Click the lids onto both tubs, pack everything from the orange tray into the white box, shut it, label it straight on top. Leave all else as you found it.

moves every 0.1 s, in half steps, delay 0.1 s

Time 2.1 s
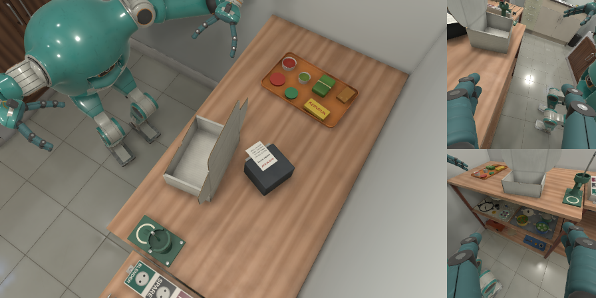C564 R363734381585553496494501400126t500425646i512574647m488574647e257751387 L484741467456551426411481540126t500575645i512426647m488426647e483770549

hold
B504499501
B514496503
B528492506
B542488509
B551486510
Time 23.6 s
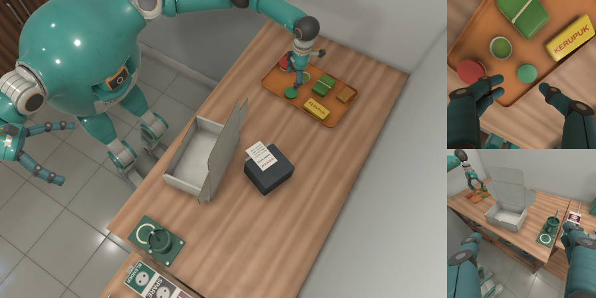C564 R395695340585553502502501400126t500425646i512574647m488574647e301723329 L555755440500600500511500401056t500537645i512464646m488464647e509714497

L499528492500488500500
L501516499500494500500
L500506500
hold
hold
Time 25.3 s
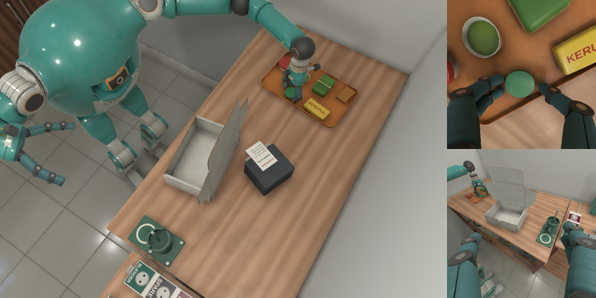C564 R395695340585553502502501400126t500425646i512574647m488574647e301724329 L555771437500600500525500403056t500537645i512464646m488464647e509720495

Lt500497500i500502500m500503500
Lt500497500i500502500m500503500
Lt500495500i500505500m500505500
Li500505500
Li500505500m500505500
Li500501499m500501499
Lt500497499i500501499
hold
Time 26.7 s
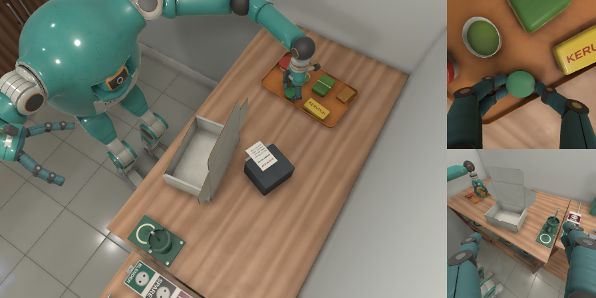C564 R395695340585553502502501400126t500425646i512574647m488574647e301724329 L555771437500600500525500403043t500530645i512469647m488470646e509720495

L500508500
hold
hold
L500494500
L500478503
L502456515
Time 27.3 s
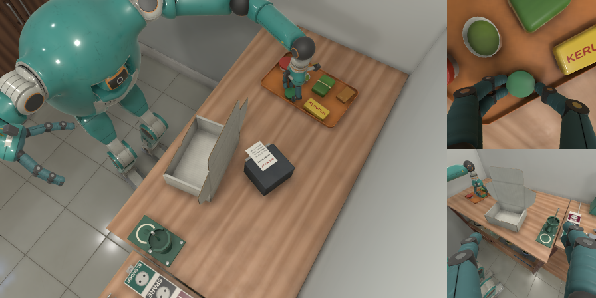C564 R395695340585553502502501400126t500425646i512574647m488574647e301724329 L555770437500600500525500403043t500530645i512469647m488470646e509720495

L506442529
L510460546
L510486555
L507500546
L505500528
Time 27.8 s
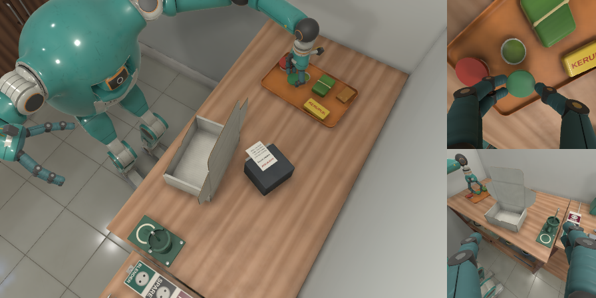C564 R395695340585553502502501400126t500425646i512574647m488574647e301724329 L557761447500600500525500403043t500530645i512469647m488470646e508714501

L502500513
hold
hold
L514502505
L532504509
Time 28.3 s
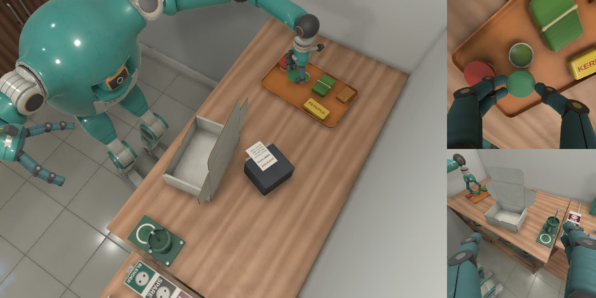C564 R395695340585553502502501400126t500425646i512574647m488574647e301724329 L557761450500600500525500403043t500530645i512469647m488470646e508714504

L545506513
L548508513
L533514508
L514520505
L501520501
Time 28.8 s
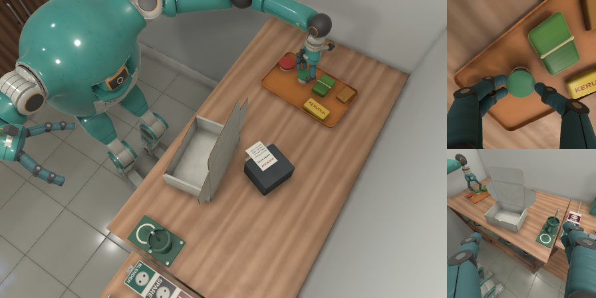C564 R395695340585553502502501400126t500425646i512574647m488574647e301724329 L567764453500600500525500403043t500530645i512469647m488470646e509715498

L500514500
L500506500
Lt500498500i500502500m500502500
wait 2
Lt500499500i500501500m500501500
Lt500500499i500499500m500499500
Lt500502500i500498500m500498500
Lt500503500i500497500m500497500
Lt500504500i500496500m500496500
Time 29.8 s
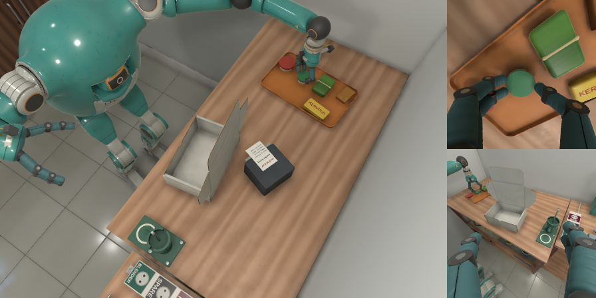C564 R395695340585553502502501400126t500425646i512574647m488574647e301724329 L567766453500600500525500403043t500530645i512469647m488471646e509716498

hold
Lt500503500i500499500
hold
Lm500499500
L500496500
L500490500
L500484500
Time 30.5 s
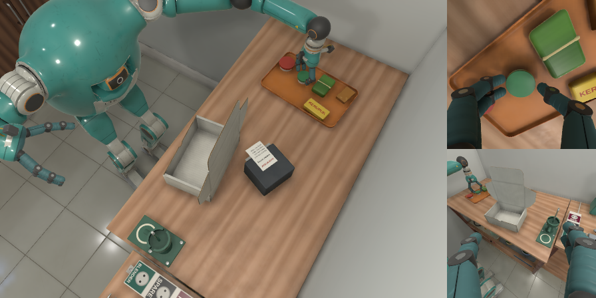C564 R395695340585553502502501400126t500425646i512574647m488574647e301724329 L567766453500600500525500403050t500534645i512466647m488467646e509716498

L500484500
hold
hold
hold
L503500497t500492500i500508500m500508500
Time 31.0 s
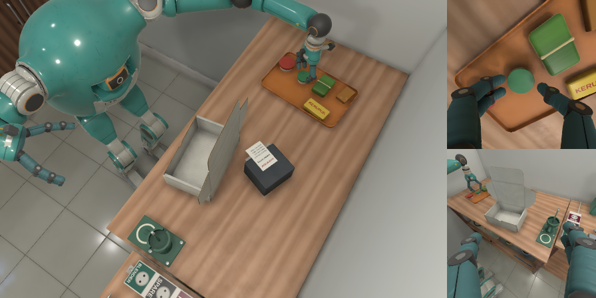C564 R395695340585553502502501400126t500425646i512574647m488574647e301724329 L567763453500600500525500403051t500534645i512466647m488467646e509715498

L504500496t500489500i500512500m500512500
L505500497t500489500i500512500
L503500500t500489500i500511500m500511500
L500502500t500494499i500504499m500504499
Lt500498500i500503500m500502500
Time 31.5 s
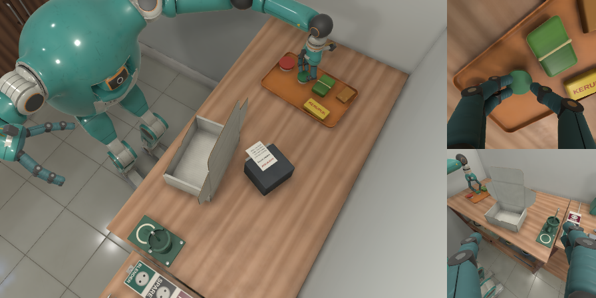C564 R395695340585553502502501400126t500425646i512574647m488574647e301724329 L568763452500600500525500403024t500521645i512480647m488480646e509715497

L500502500t500496499i500504499m500503499
Lt500488496i500511497m500510497
Lt500499500i500501500m500501500
Lt500492497i500506498m500506498
Lt500506503i500496502m500497502
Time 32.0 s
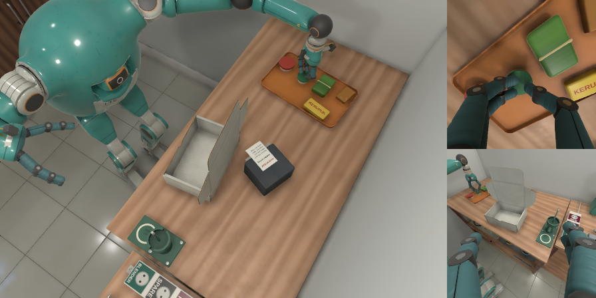C564 R395695340585553502502501400126t500425646i512574647m488574647e301724329 L568763452500600500525500403011t500514643i512486645m488486645e509715497

L500504500
L500510500
L500514500
L500518500
L500526500
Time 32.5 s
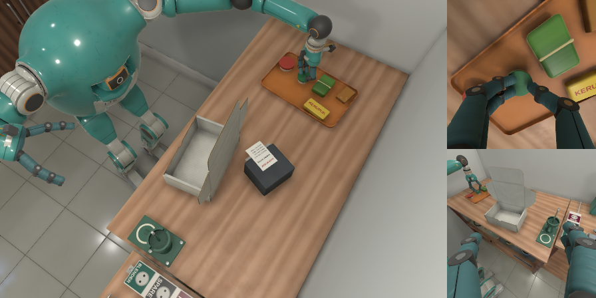C564 R395695340585553502502501400126t500425646i512574647m488574647e301723329 L568765452500600500525500403017t500518645i512484646m488484646e509715497

L500532500m500499501
L500534500i500498501
L500536500m500498502
Lt500499500i500497502
Lm500497502
L501526499t500495499i500500501m500500501
L501514499t500492497i500503500m500503500
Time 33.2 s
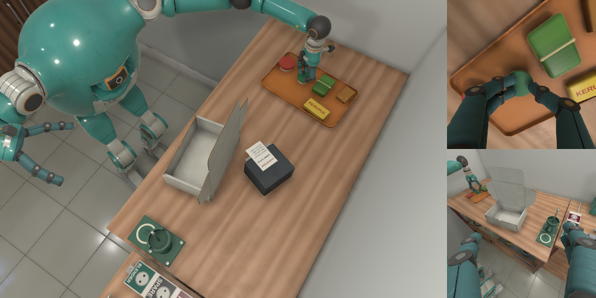C564 R394696340585553502502501400126t500425646i512574647m488574647e301724329 L568765452501600500525499403018t500519646i512484645m488484645e509716497

L500500500t500491496i500504499m500504499
L500490500t500492497m500504499
L501488501i500502499
Lt500506503i500496502m500496502
L500498500
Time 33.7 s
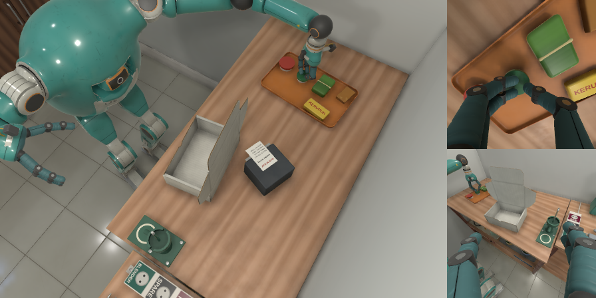C564 R395695340585553502502501400126t500425646i512574647m488574647e301723329 L568764452500600500525500403006t500511643i512487645m488487645e509715497

hold
L500498500500502500500t500506501i500495501m500495501
L497488500501504496500t500513500i500487500m500487500
L497476500502508489500t500521500i500480500m500480500
L496474502506518478500i500482500m500482500
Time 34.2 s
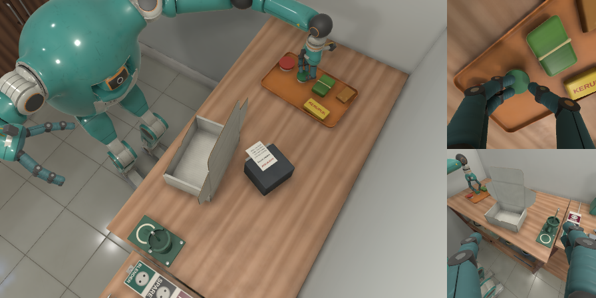C564 R395695340585553502502501400126t500425646i512574647m488574647e301723329 L568762452501600500523500403024t500521646i512480647m488480647e509714498

L492478501508526470500
L490484499506530466500
L490488499506530466500
L490490499508528467500
L490492499507524471500
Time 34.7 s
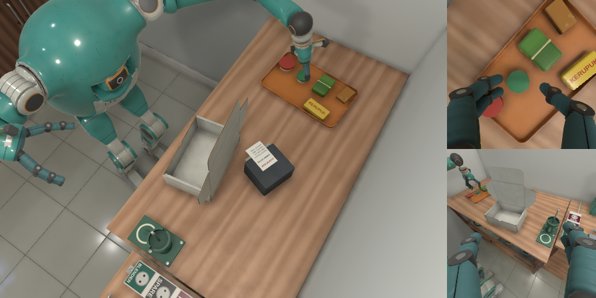C564 R395695340585553502502501400126t500425646i512574647m488574647e301724329 L567757452529596503501503400059t500538646i512463647m488463647e506710510

L494494500504518480500
L496496502503512487500
hold
hold
hold
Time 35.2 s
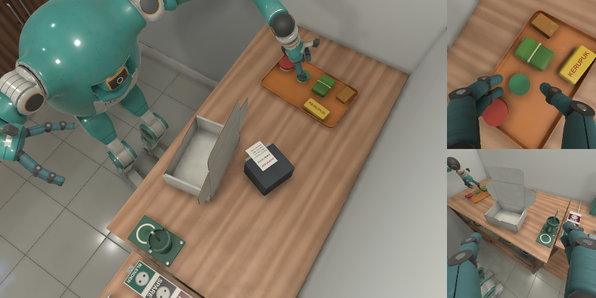C564 R395695340585553502502501400126t500425646i512574647m488574647e301724329 L565755453545589502488509401059t500539646i512462647m488462647e503706517

hold
L506516505
L510534509
L510548509
L507550504
